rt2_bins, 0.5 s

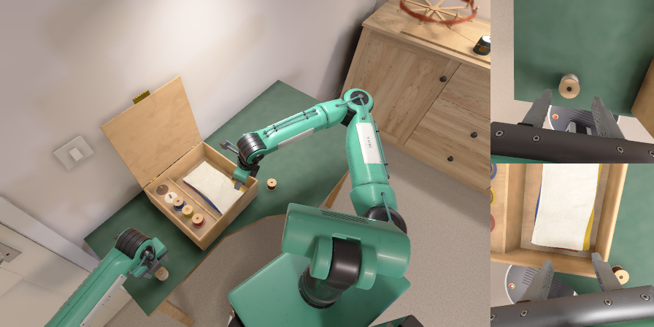R 489 -94 156, 17 11 -98, 55 -84 0, 56. L 409 292 89, 0 0 -100, 25 -97 0, 58. Base. Camera 29 182 1019, 48 -31 -82, -57 -82 -2

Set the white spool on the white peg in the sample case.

0 118 78 124 129 128 147 118 124 130 108 128 128 128 120 128 128 128
